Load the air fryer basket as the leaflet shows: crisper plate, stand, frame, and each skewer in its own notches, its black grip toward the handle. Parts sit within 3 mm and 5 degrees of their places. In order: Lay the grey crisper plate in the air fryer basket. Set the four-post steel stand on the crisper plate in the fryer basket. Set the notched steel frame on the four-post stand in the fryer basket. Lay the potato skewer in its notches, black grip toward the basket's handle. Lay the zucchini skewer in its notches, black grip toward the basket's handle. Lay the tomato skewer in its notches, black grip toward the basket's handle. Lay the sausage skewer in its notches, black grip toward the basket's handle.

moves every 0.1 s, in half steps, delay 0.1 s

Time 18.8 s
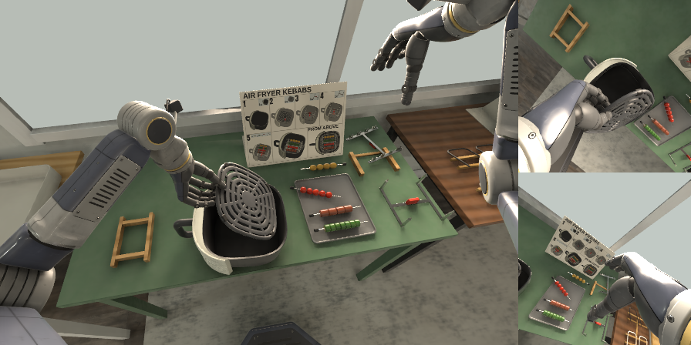C553 R565565351500600500485500599096t515488623i521606624m504606625r487607622l472604602e606578301 L477620324576564505564423500004t516459624i522440624m504440624r488441620l473441609e413590260

hold
L501510497500500500500
L506522498501500502500
L510540498501500504500
L513556500502500506500
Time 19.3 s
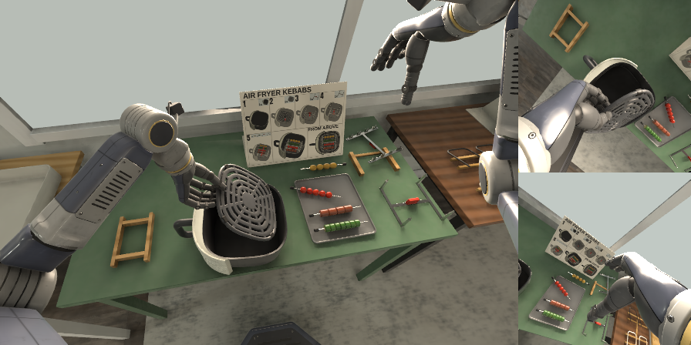C553 R565565351500600500485500599096t515488623i521606624m504606625r487607622l472604602e606578301 L478625324575566505566425500004t516459624i522440624m504440624r488441620l473441609e414592260

L513570500500500506500e510516503
L513576500500500506500
L512580498
L512578498500498504500
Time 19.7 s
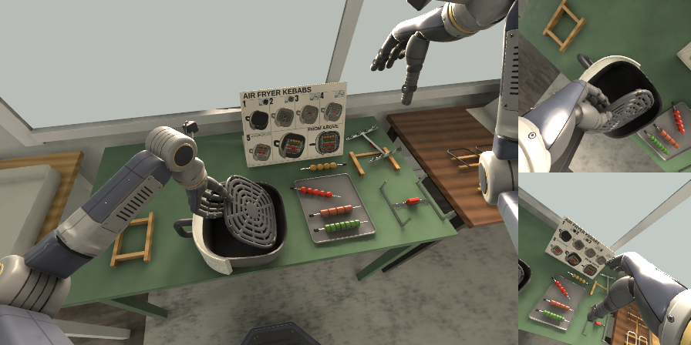C553 R565565351500600500485500599096t515488623i521606624m504606625r487607622l472604602e606578301 L480639324572569505569428499004t516459624i522440624m504440624r488441620l473441609e417598259

L508562499e514516503
L506546500501500502500e508506504
L505534496m501506499r500506497
L503524497
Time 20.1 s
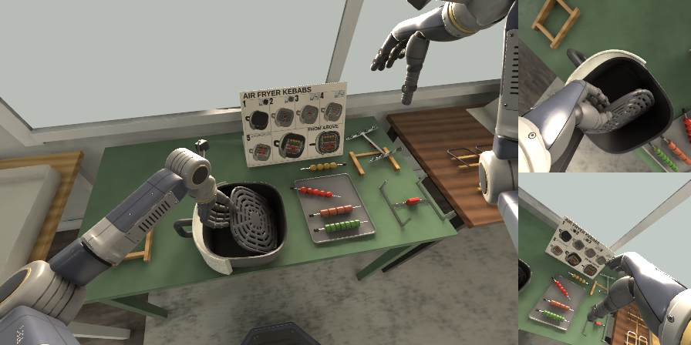C553 R565565351500600500485500599096t515488623i521606624m504606625r487607622l472604602e606578301 L482652325571570505571429500004t516459624i522440624m504440624r488441620l473441609e419602259

L501516497
L501510497
L499506498
L499504498
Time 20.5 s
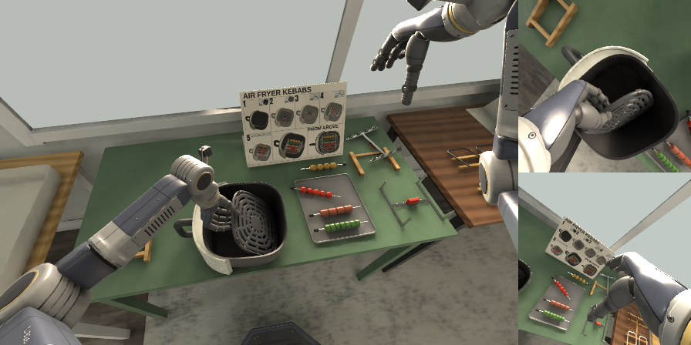C553 R565565351500600500485500599096t515488623i521606624m504606625r487607622l472604602e606578301 L483655324571570505571429500005t516459624i522440624m505440625r488441619l473441609e419603258

hold
hold
L501496497
L501494497
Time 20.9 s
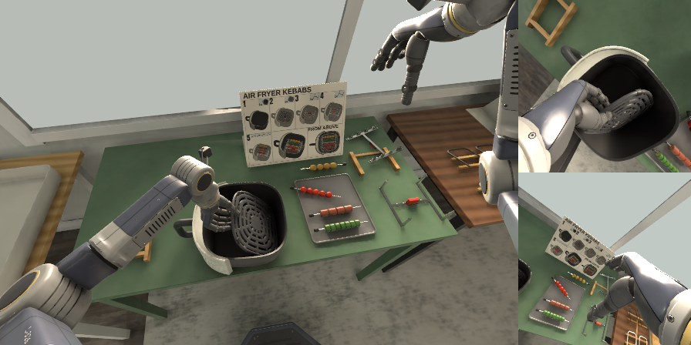C553 R565565351500600500485500599096t515488623i521606624m504606625r487607622l472604602e606578301 L483655324571570505571429500005t516459624i522440624m505440625r488441619l473441609e420603258

L502496499503498501500
L503498501504494500500
L502502499
L501504497
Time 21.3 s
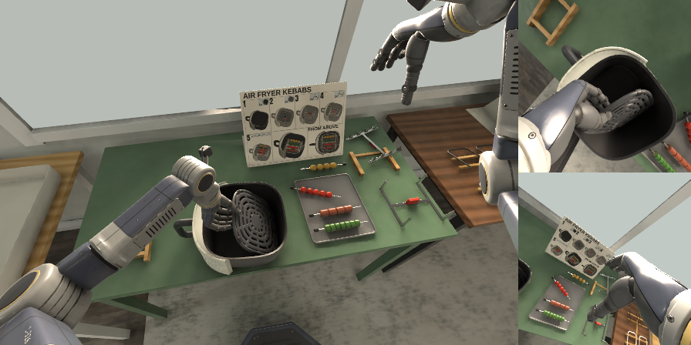C553 R565565351500600500485500599096t515488623i521606624m504606625r487607622l472604602e606578301 L483655325570571508571429500005t516459624i522440624m505440625r488441619l473441609e420603258

L499504498
hold
hold
L501500497
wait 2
L501502497t499471485i498514495m500505498r501504498
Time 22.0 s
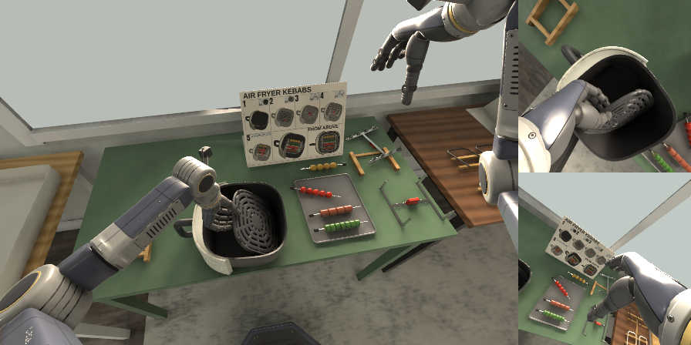C553 R565565351500600500485500599096t515488623i521606624m504606625r487607622l472604602e606578301 L483655325570571508571429500005t516459624i522440624m505440625r488441619l473441609e420603258

Lt499490496i499505499m500502499r500502499
Lt500501500i500499500m500499500r500499500l500499500
L501502497t500502500i501498500m500498500r500498500l500497500
L504506499496498500500t500502500i501497500m500496500r500496500l500496500
L508510499493498498500t500503500i501496500m500496500r500496500l500495500
